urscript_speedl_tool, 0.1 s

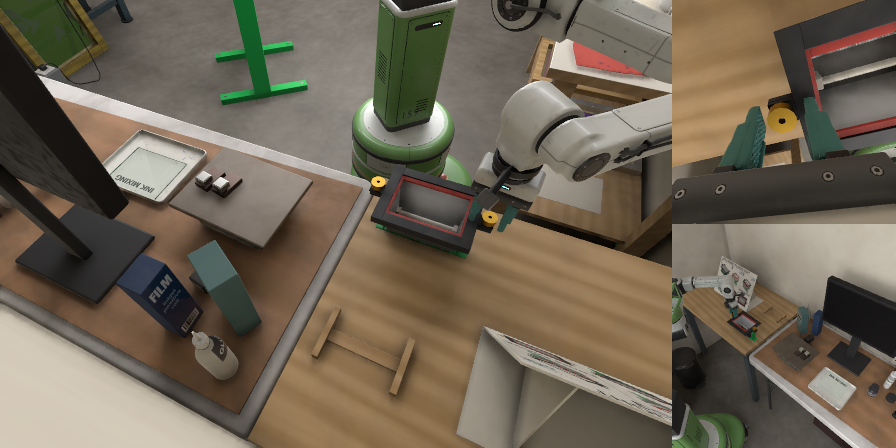R 262 564 411, 0 100 0, -86 0 51, 42. Base. Camera 692, -2 81 58, 100 3 0

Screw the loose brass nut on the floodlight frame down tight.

speedl(in_tool([-0.006, 0.007, -0.180, 0.00, 0.00, 0.00]), a=5)
rq_move(33)
set_base([0.000, 0.000, 0.00])
